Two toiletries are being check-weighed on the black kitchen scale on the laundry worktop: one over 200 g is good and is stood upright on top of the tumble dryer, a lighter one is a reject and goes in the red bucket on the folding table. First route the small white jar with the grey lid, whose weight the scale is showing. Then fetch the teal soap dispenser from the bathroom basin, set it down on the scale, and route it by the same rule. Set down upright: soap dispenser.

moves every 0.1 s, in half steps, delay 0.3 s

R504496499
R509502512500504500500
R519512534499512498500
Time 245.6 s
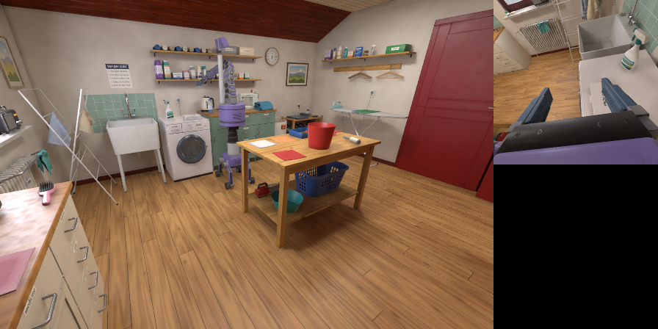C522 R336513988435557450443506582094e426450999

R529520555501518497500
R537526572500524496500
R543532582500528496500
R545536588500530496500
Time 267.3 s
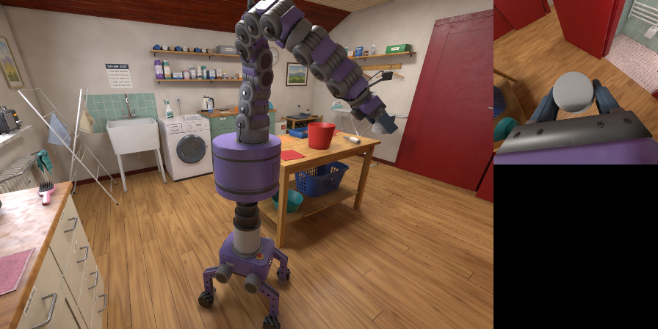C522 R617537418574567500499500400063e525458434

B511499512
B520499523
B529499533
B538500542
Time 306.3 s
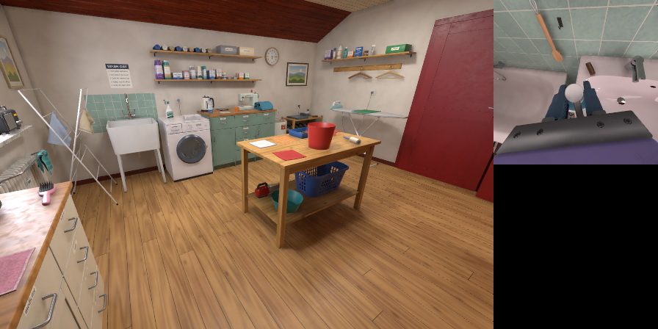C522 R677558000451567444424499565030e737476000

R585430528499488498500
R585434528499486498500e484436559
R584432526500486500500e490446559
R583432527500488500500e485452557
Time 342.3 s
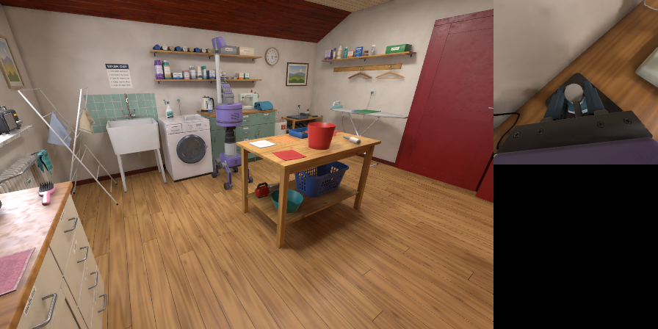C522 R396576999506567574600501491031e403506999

hold
hold
R500470496
R500442496
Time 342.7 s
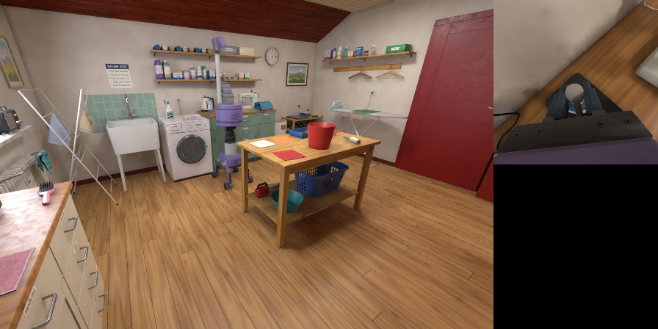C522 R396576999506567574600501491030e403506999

R499418485502500499500
R500410470
R494416443500502500500
R494426421500504500500
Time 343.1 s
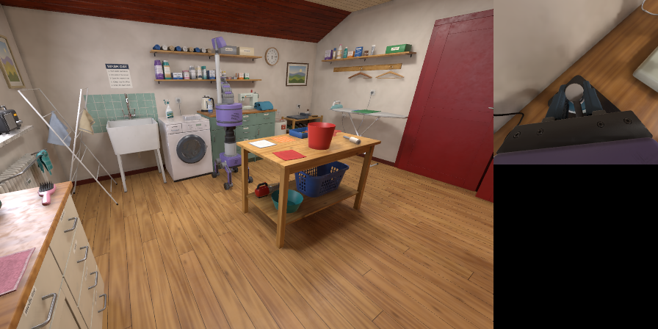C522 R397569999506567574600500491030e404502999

R491432407
R490434404500502500500
R492434403500504500500
R492434403500504500500
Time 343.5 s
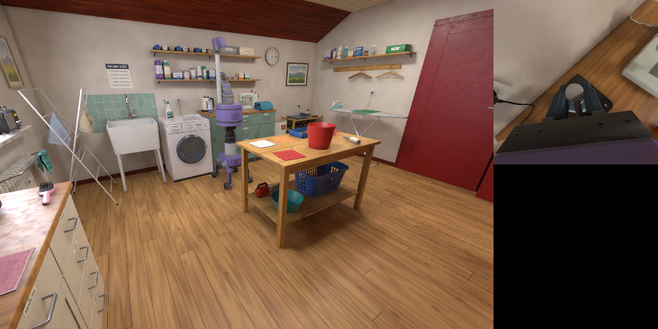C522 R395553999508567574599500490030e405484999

R493436402499504498500
R492436403497504499500
R488434404500504500500
R485440403
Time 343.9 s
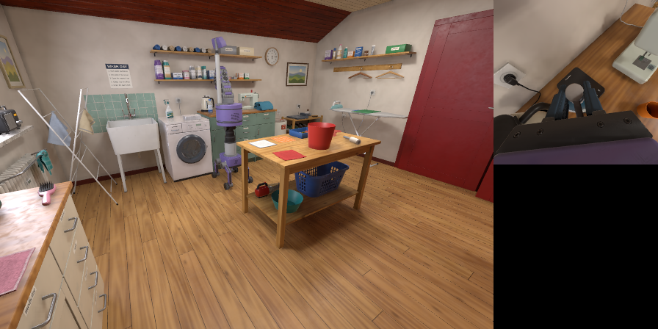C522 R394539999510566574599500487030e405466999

R478444408
R467452412498498501500
R448464419498492501500e479472433
R433472423500488500500e470480436
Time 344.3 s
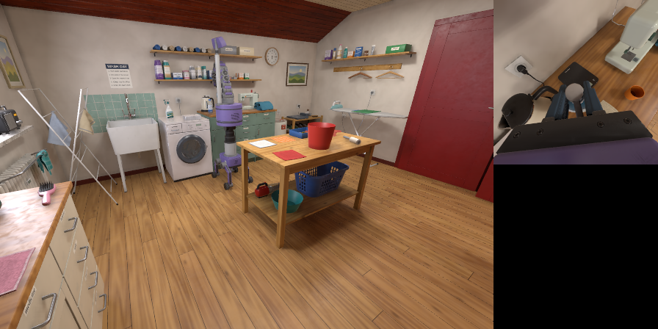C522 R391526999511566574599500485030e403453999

R419484426500486500500
R410490429500482500500
R406490430500480500500
R408490430500482500500
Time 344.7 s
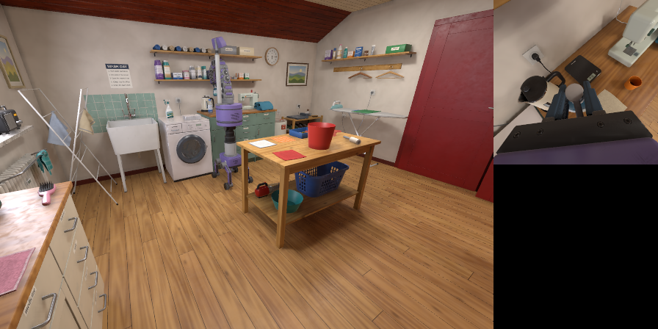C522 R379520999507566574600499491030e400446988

R407490428500482500500
R408490430500480500500
R408492430501480502500e463502458
R410494429501480502500e461504457
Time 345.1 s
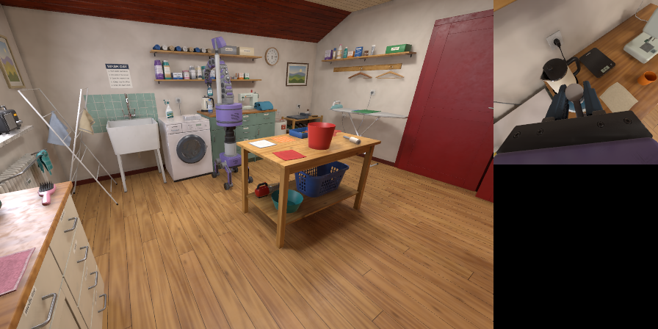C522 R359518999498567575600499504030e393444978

R411500428500482500500e460508461
R418508428500482500500e461510463
R422518427500480500500e460514461
R425524425498480501500e459518458
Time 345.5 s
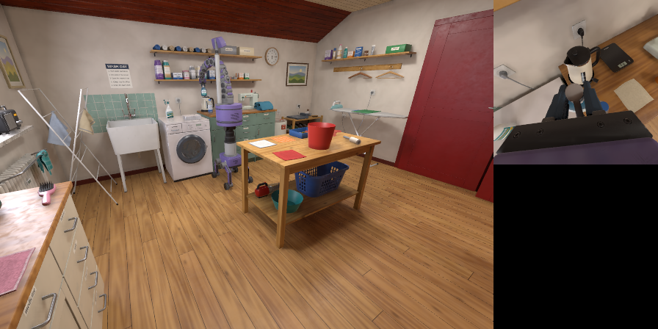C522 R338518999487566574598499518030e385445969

R429532424498482501500e456524457
R431538423501482502500e454530457
R430542421500480500500e454532457
R431540423500480500500e455532459
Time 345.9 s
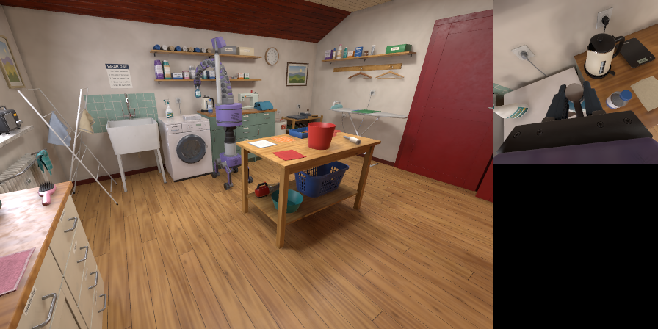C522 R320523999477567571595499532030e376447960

R431538423500482500500
R431538423500482500500
R431540423500482500500
R431538423500480500500
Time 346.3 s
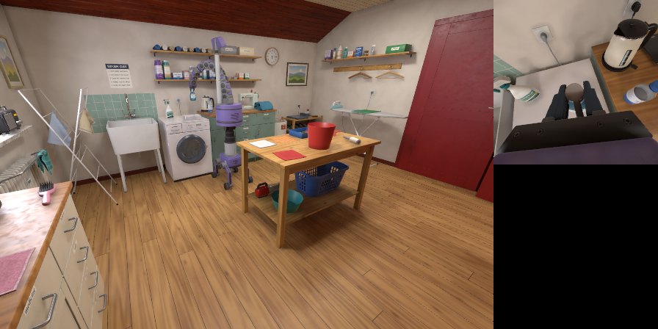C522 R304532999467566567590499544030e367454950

R430536421499480503500
R430536421499480503500
R430540426500482500500
R428544433500484500500
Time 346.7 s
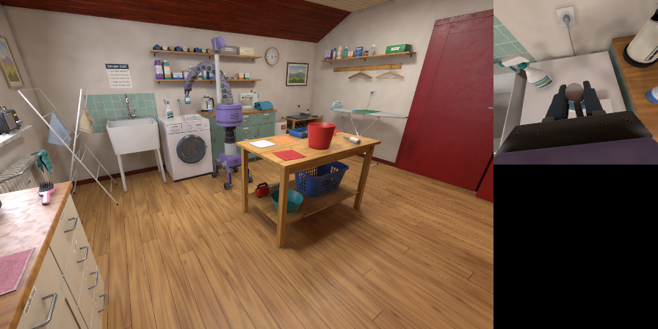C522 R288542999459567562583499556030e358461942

R427550442500486500500
R425554449501488502500
R425560460499492503500
R423562465499492503500
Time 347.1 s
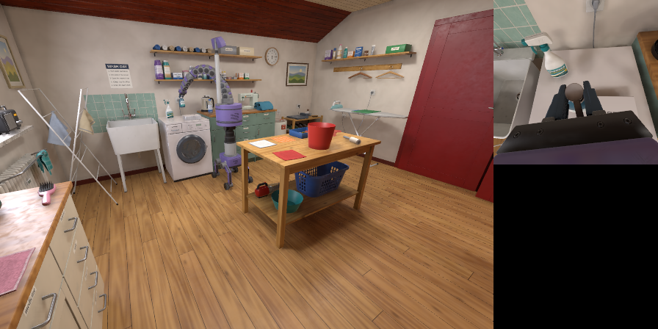C522 R271552986452567556575499566030e348471935

R424568468500494500500
R427566470500494500500
R440568475501494502500
R461568487501496502500e467590514
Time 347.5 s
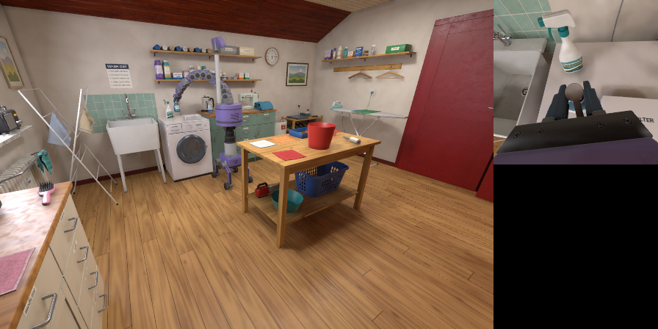C522 R254566977448567553571500570030e336485934

R483564494
R495556498
R504546500
R505530502
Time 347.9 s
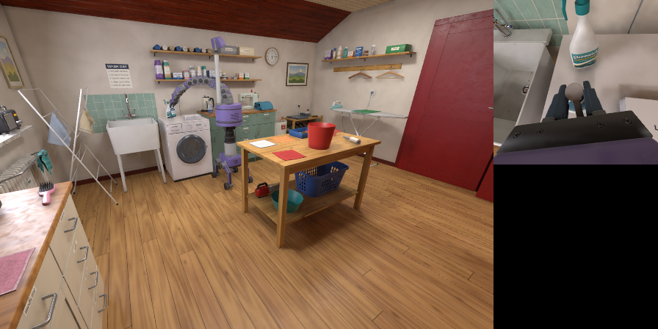C522 R241583973447567552569499572030e326503936

R505512502
hold
hold
hold
